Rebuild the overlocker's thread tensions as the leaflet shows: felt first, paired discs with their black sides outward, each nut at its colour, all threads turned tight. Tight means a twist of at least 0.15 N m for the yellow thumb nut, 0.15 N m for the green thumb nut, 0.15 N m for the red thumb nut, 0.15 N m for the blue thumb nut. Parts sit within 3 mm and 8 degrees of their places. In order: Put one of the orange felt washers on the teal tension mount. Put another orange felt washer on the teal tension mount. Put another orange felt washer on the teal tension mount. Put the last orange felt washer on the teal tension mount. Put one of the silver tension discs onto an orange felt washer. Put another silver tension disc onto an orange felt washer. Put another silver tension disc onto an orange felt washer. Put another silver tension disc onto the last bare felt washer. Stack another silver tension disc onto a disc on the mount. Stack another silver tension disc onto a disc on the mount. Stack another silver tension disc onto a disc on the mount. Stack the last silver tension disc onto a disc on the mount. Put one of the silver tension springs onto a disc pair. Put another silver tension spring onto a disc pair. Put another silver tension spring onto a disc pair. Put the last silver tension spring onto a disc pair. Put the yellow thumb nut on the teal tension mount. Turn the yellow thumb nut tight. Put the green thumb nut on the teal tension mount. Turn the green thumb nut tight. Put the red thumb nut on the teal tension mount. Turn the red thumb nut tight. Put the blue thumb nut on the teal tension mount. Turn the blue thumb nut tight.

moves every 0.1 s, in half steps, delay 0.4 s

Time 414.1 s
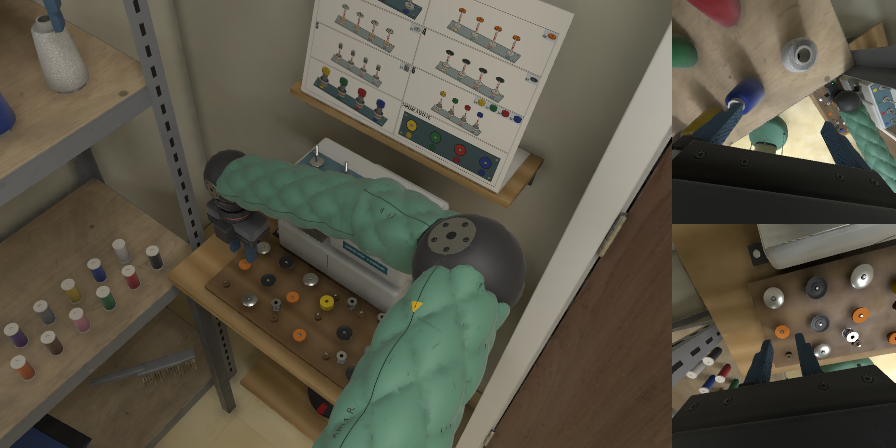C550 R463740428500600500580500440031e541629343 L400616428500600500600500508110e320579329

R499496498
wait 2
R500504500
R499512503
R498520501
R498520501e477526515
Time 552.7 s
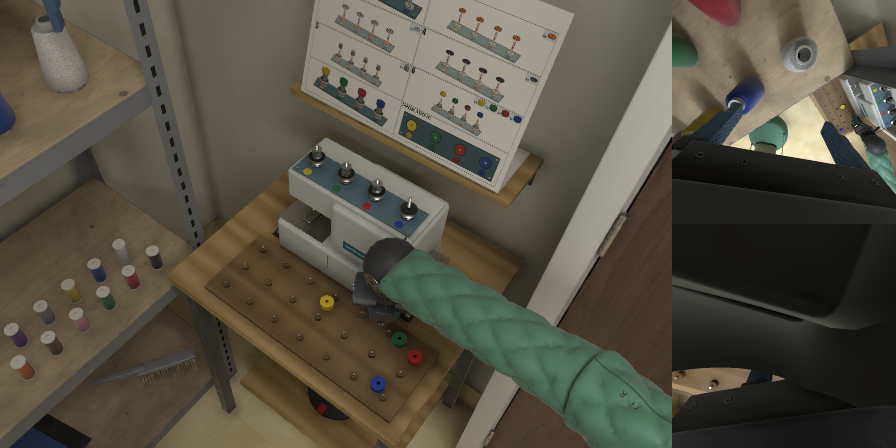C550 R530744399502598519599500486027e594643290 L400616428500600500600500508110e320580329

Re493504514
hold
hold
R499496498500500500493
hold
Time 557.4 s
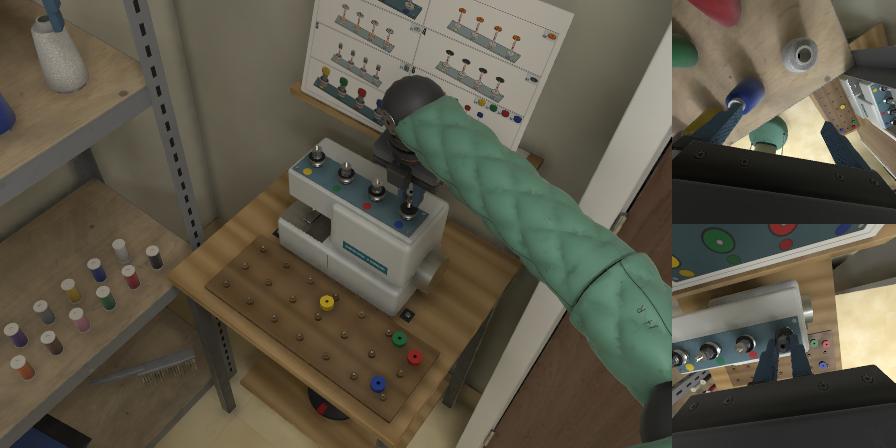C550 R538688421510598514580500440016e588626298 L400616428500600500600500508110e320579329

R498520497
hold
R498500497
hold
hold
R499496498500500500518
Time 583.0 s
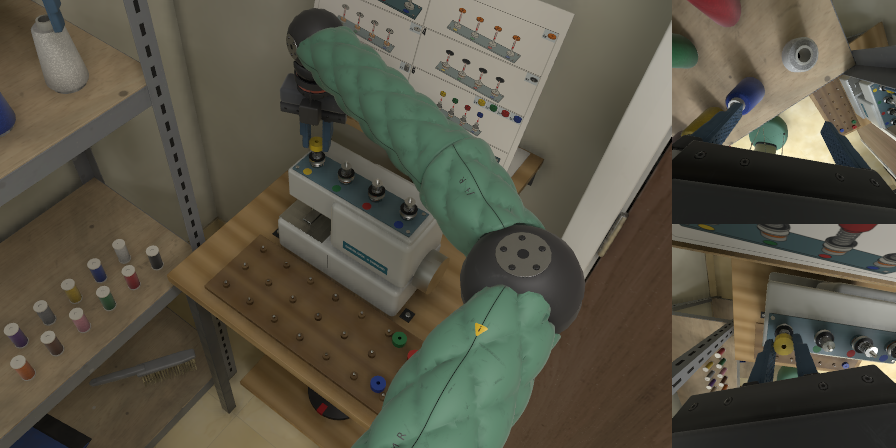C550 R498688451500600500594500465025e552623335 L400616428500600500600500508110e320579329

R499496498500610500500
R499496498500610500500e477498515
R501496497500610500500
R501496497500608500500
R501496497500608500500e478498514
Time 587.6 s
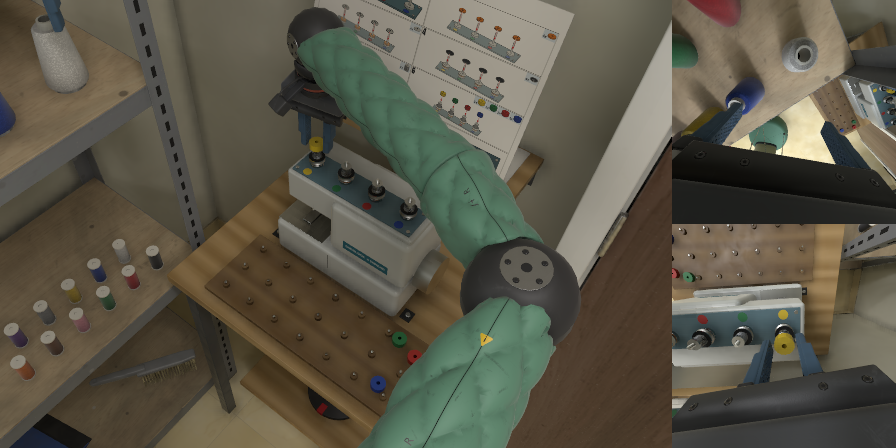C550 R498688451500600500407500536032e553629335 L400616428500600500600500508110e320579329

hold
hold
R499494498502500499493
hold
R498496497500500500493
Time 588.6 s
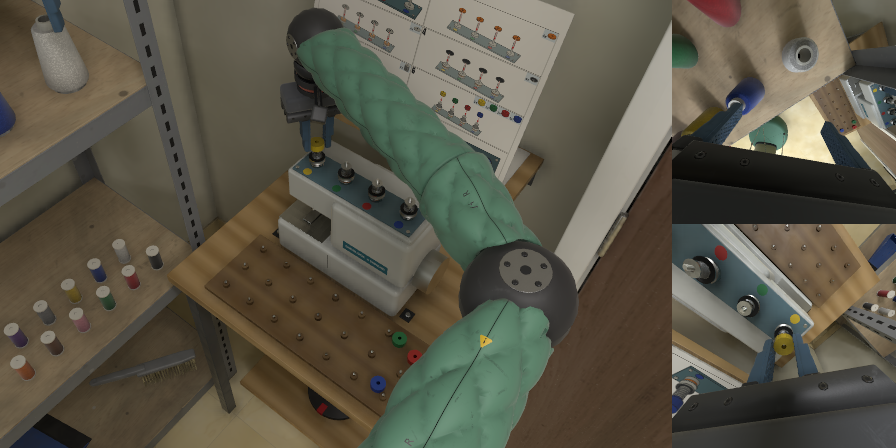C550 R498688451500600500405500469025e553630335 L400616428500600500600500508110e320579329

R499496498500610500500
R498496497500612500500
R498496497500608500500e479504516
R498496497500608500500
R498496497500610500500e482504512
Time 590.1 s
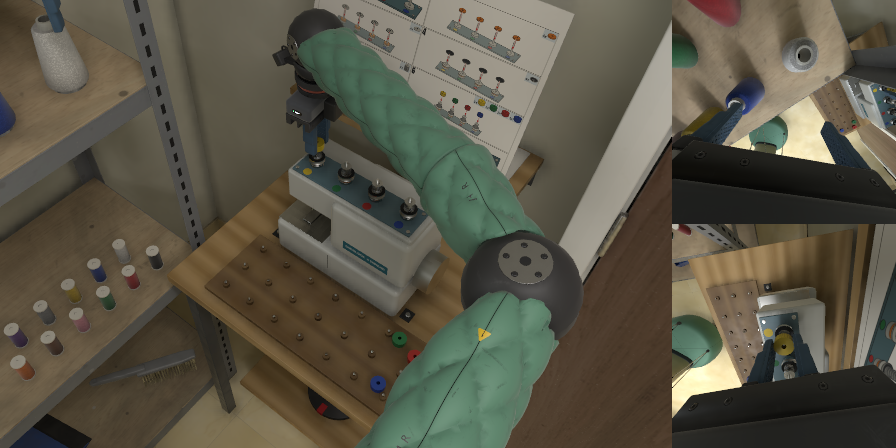C550 R498688451500600500562500579025e553626335 L400616428500600500600500508110e320579329

R499496498500608500500
R499496498500606500500e478500514
R499496498500608500500
R499496498500610500500e478502514
R499496498500608500500
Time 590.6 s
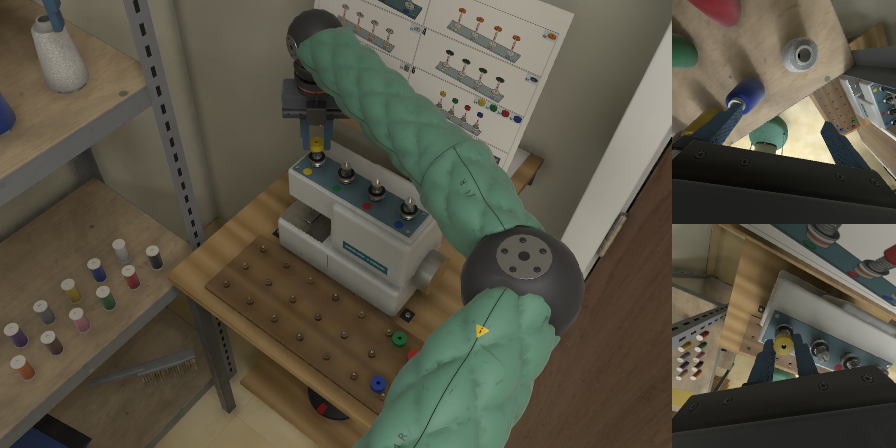C550 R498688451500600500600500492025e552624335 L400616428500600500600500508110e320579329

R499496498500608500500e477498515
R499496498500608500500
R499496498500610500500e477498515
R501496497500610500500
R501496497500608500500e478500514
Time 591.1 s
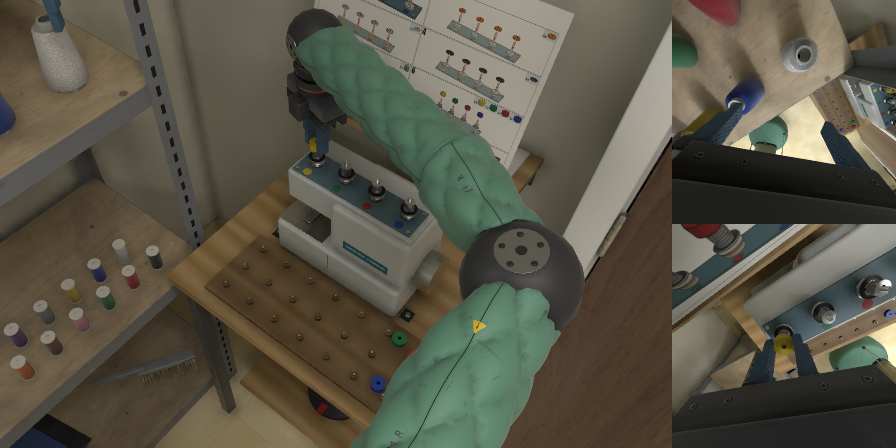C550 R498688451500600500551500414025e552622335 L400616428500600500600500508110e320579329

R501496497500608500500
R499496498500602500500e477500515
R499496498500566500500
hold
hold
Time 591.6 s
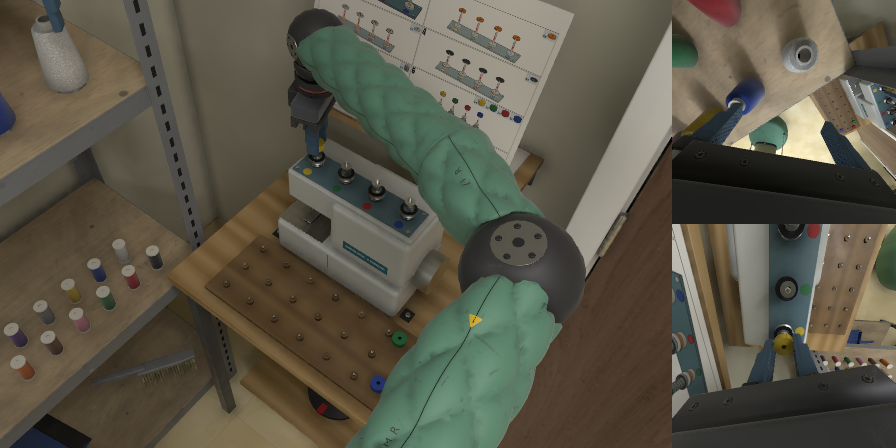C550 R498688451500600500457500410025e551618335 L400616428500600500600500508110e320579329

hold
R499496498500500500510
R499496498500500500507
hold
hold
R498494497500492500500
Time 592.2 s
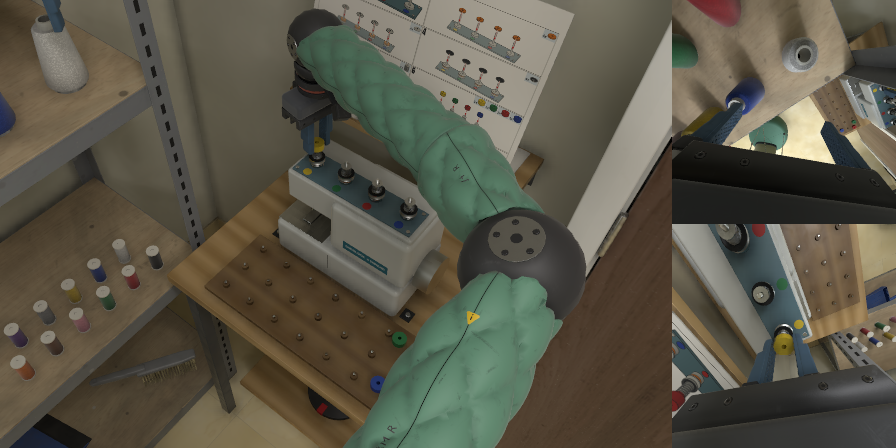C550 R498688451500600500426500433025e550617334 L400616428500600500600500508110e320579329

R497494495500456500500
R497494495500418500500e482518517
R499498496502396499500
R499496498502390499500
R499498498500390500500e482526519
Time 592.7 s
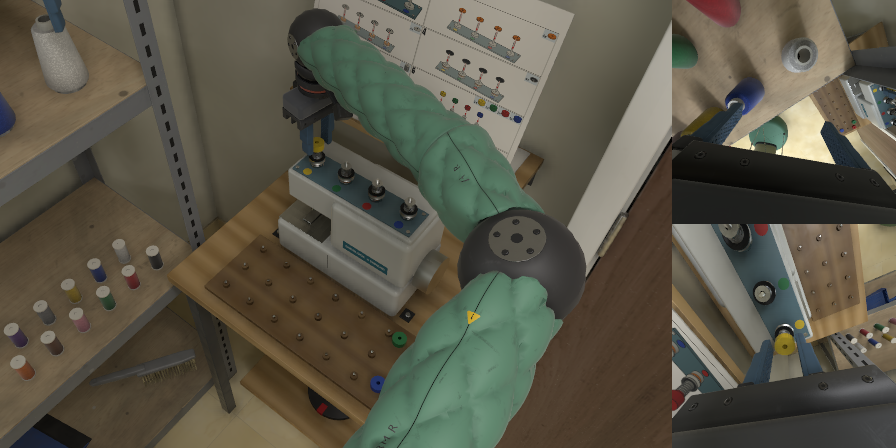C550 R498688451500600500429500430032e550617334 L400616428500600500600500508110e320579329

R499496498500390500500
R498494497502392499500e484518515
R499496496502390499500
R498496497500394500500e480518518
R498498497499392498500
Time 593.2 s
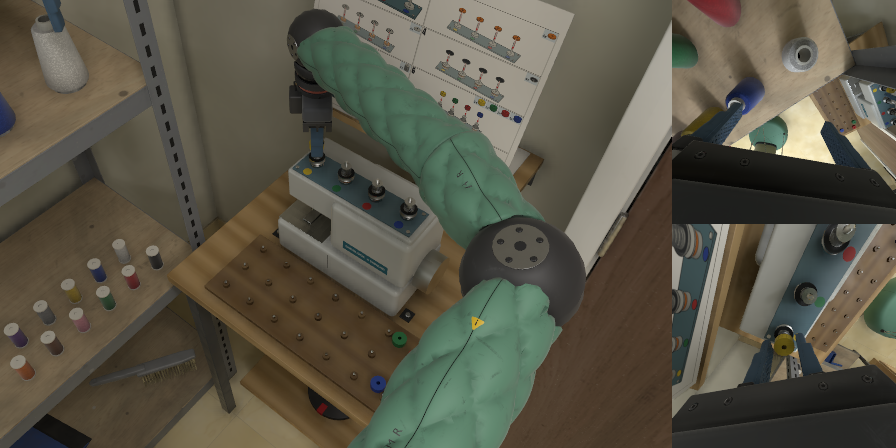C550 R498688451500600500514500401032e551620335 L400616428500600500600500508110e320579329

R496496498500390500500
R498496497500392500500e482522517
R499496498502390499500
R499496498502390499500e480516518
R498496497500392500500
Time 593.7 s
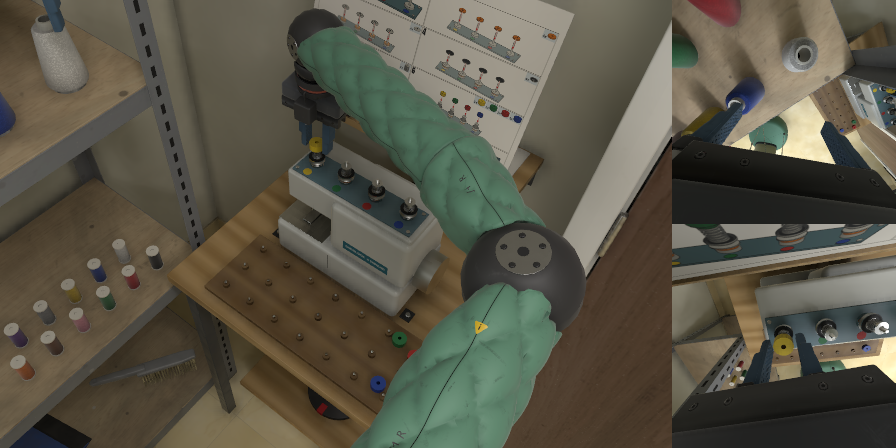C550 R498688451500600500590500456032e552622335 L400616428500600500600500508110e320579329

R498494497500390500500
R498496497500390500500e480520518
R499496498502390499500
R496496498502392499500e479514519
R498496497500392500500
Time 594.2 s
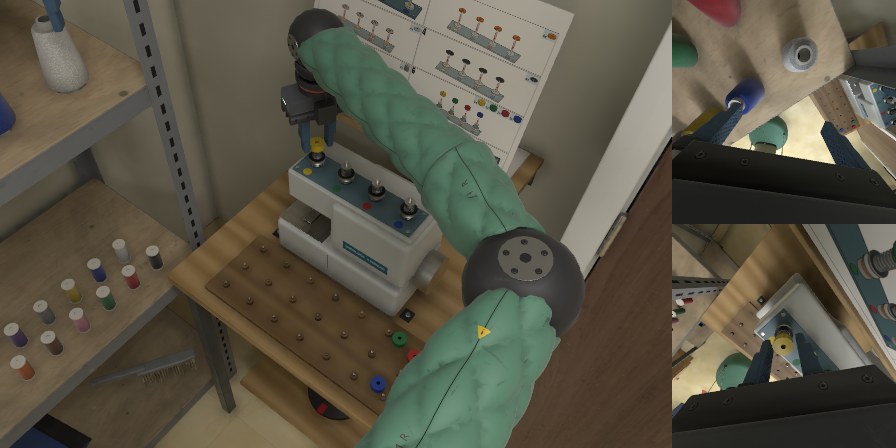C550 R498688451499600500587500549032e553624335 L400616428500600500600500508110e320579329

R498496497500390500500e481516515
R501498497502392499500
R499496498502390499500e481514515
R498496497500390500500
R498494497500390500500e481514515
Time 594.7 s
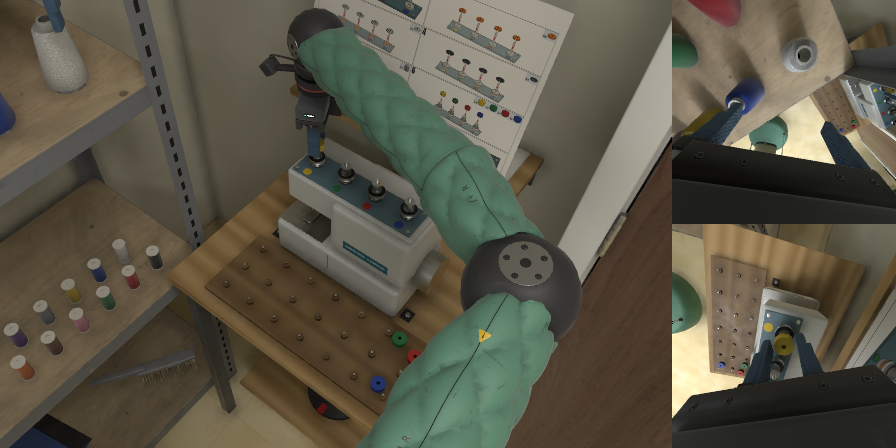C550 R498688451500600500517500599032e553627335 L400616428500600500600500508110e320579329

R498496497500392500500
R499494498502394499500e481514515
R499496498502392499500
R499496498500392500500e479514516
R498498497500398500500
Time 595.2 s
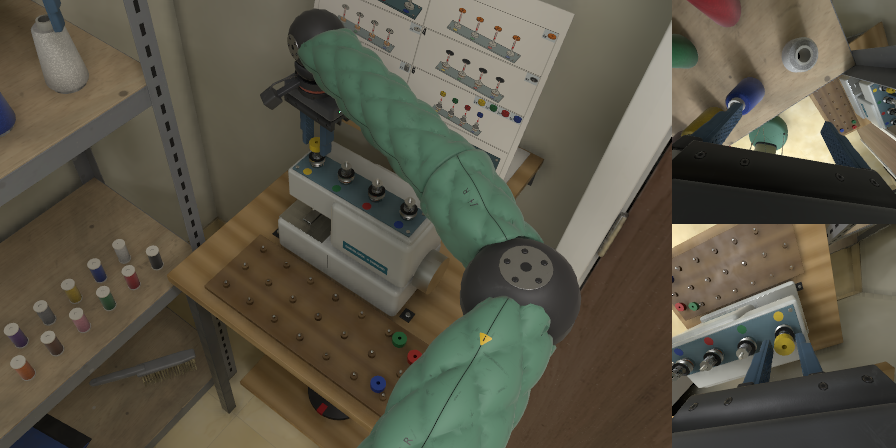C550 R498688451500600499422500562032e553628335 L400616428500600500600500508110e320579329

R498496497500434500500
R498496497500474500500
hold
hold
R498496497500500500493
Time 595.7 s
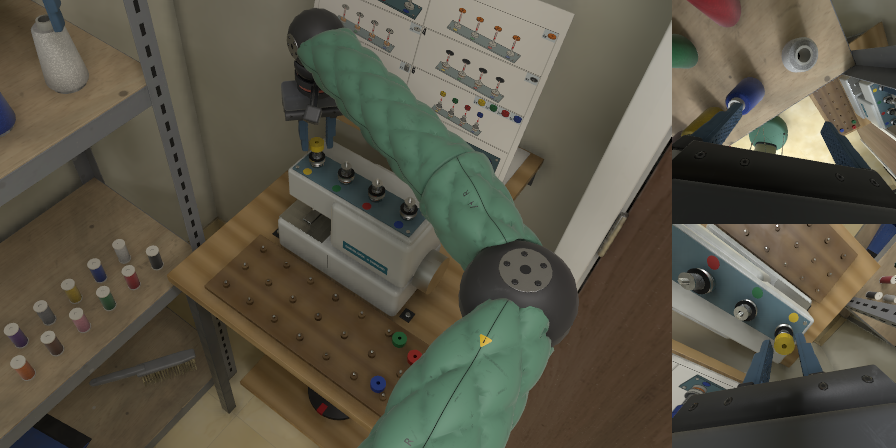C550 R498688451500600500402500481032e553630335 L400616428500600500600500508110e320579329

hold
R499496498500500500493
hold
R499496498502508499493
R499496498502544499500e482500512
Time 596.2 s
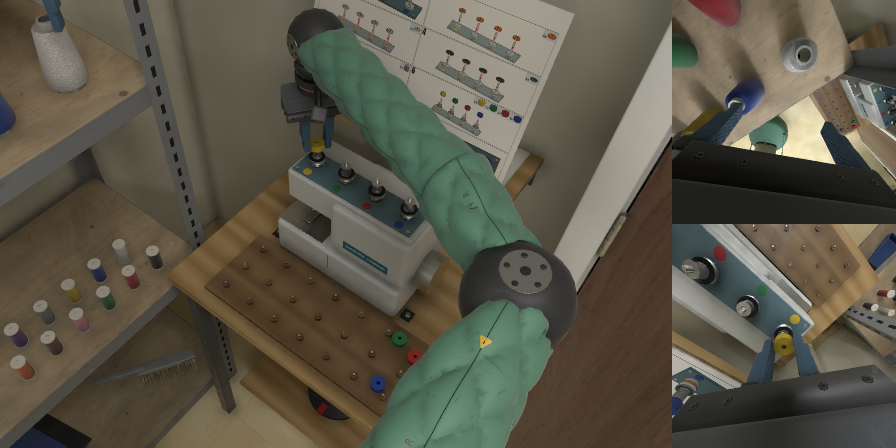C550 R498688451500600499405500470026e553630335 L400616428500600500600500508110e320579329

R499496498500584500500
R499496498500604500500
R499496498500610500500e479506516
R499496498500610500500
R499496498500612500500e480498513
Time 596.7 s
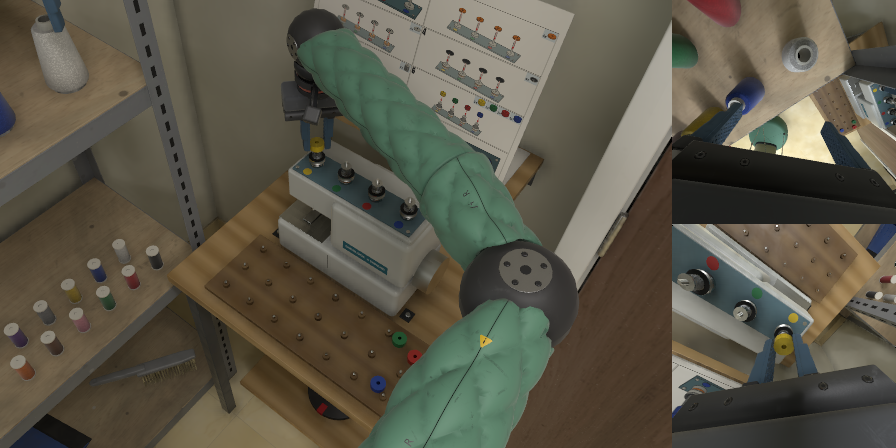C550 R498688451500600500401500489025e553630335 L400616428500600500600500508110e320579329

R499496498500612500500
R499496498500610500500
R499496498499610498500e478504514
R499496498499610498500
R499496498500610500500e480498513
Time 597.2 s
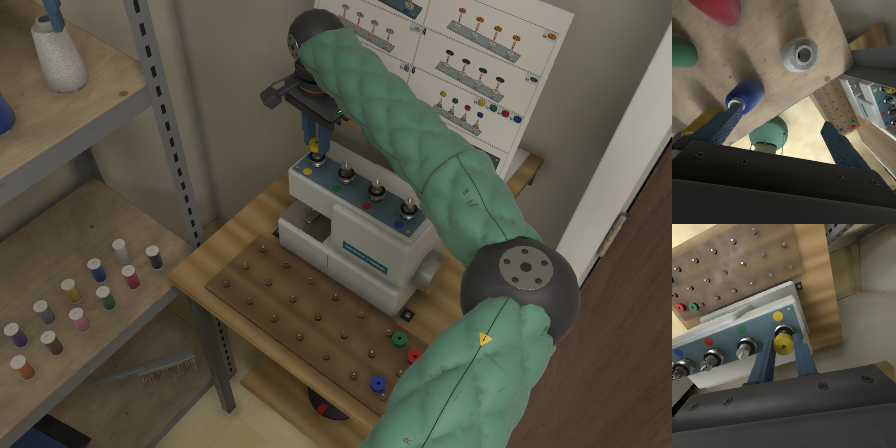C550 R498688451499600500435500576025e553629335 L400616428500600500600500508110e320579329

R499496498500610500500
R499496498500610500500
R499496498500610500500e480502513
R499496498500608500500
R499496498500610500500e478498514
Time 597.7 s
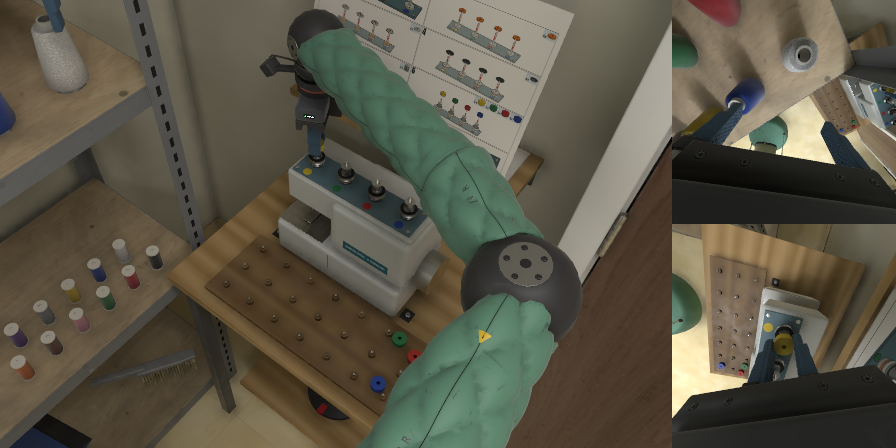C550 R498688451500600500518500598025e553627335 L400616428500600500600500508110e320579329

R499496498500612500500
R499496498500612500500e478500514
R499496498500610500500
R499496498500610500500e478500514
R499496498500610500500
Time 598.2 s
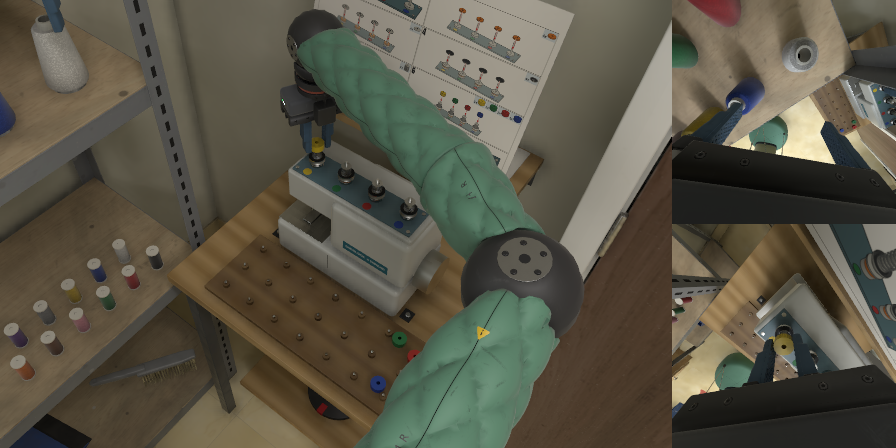C550 R498688451500600500595500532025e552625335 L400616428500600500600500508110e320579329

R499496498500608500500e478500514
R499496498500608500500
R499496498500612500500e478500514
R499496498500612500500
R499496498500610500500e477498515
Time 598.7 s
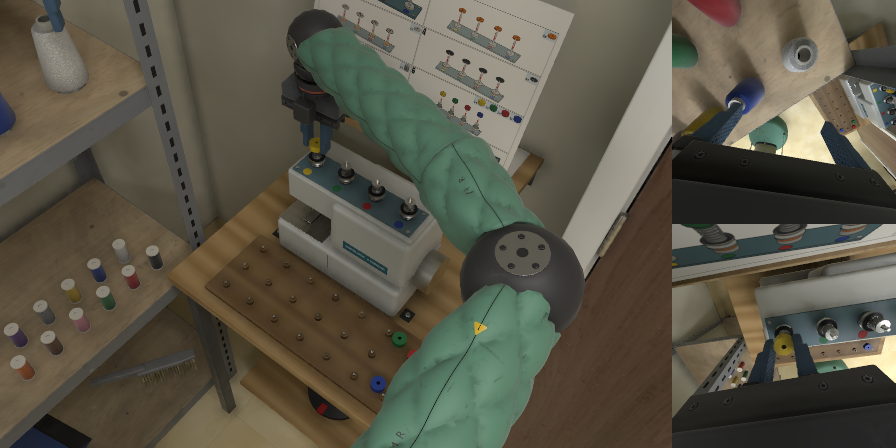C550 R498688451500600500579500439025e552622335 L400616428500600500600500508110e320579329

R499496498500608500500
R499496498500610500500
R498496497500590500500e478500514
R499494498500564500500
R497494499500542500500
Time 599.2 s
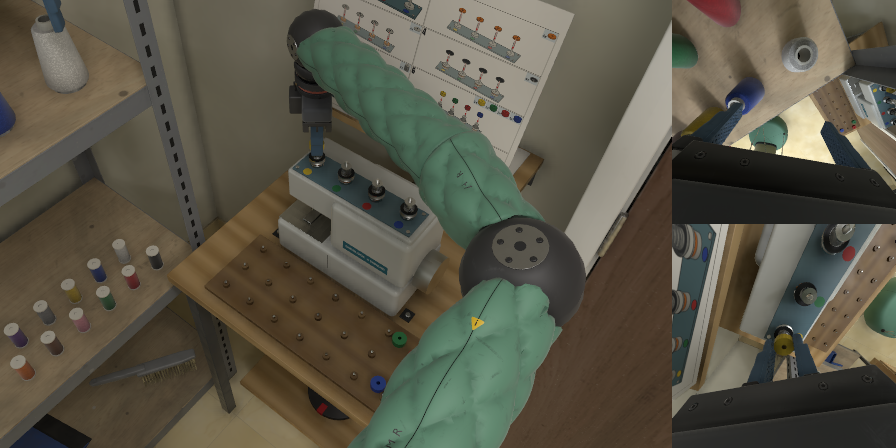C550 R498688451500600500494500400026e551620335 L400616428500600500600500508110e320579329

R499494498500526500500
R499494498502514499500
hold
hold
hold
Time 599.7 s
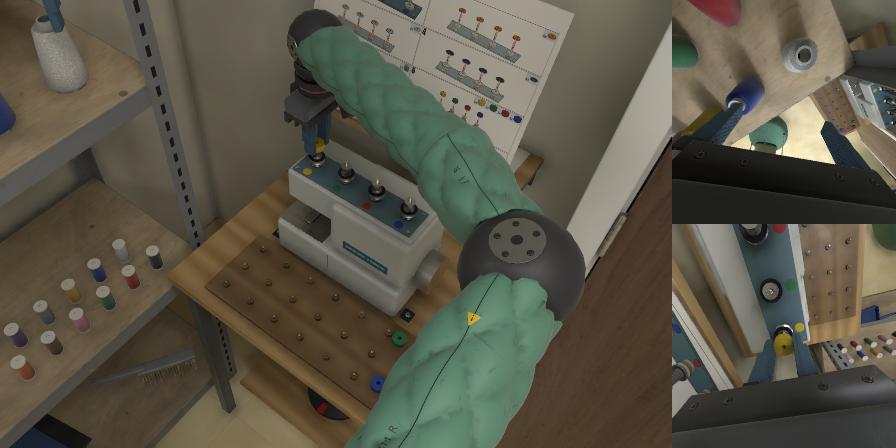C550 R498688451500600500438499422024e550618335 L400616428500600500600500508110e320579329

R499494498500502500510
hold
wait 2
R498498497500492500500
R498498497500454500500
R498496497500410500500e484522515
